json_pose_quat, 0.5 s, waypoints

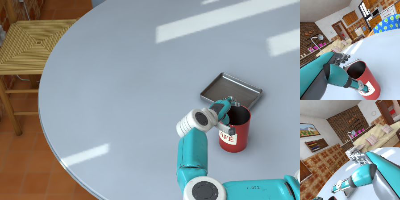R 355 -55 310, 13 99 6, 98 -14 11, 63, tips 10 -8 81, 14 69 82, 3 70 83, -8 70 80, -19 69 68. L 327 284 153, 24 -51 -83, -87 28 -42, 63, tips 10 8 81, 14 -69 82, 3 -70 83, -8 -70 80, -19 -69 68. Camera -475 397 1019, 71 8 -70, 5 -100 -7
{"right": {"position": [0.355, -0.055, 0.310], "rotation": [0.448, -0.489, -0.481, -0.574], "gripper": 0.063, "thumb": [0.010, -0.008, 0.081], "index": [0.014, 0.069, 0.082], "middle": [0.003, 0.070, 0.083], "ring": [-0.008, 0.070, 0.080], "little": [-0.019, 0.069, 0.068]}, "left": {"position": [0.327, 0.284, 0.153], "rotation": [0.043, 0.528, -0.798, 0.289], "gripper": 0.063, "thumb": [0.010, 0.008, 0.081], "index": [0.014, -0.069, 0.082], "middle": [0.003, -0.070, 0.083], "ring": [-0.008, -0.070, 0.080], "little": [-0.019, -0.069, 0.068]}}

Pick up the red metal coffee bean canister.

{"right": {"position": [0.355, -0.055, 0.311], "rotation": [0.447, -0.488, -0.481, -0.575]}, "left": {"position": [0.327, 0.284, 0.155]}}
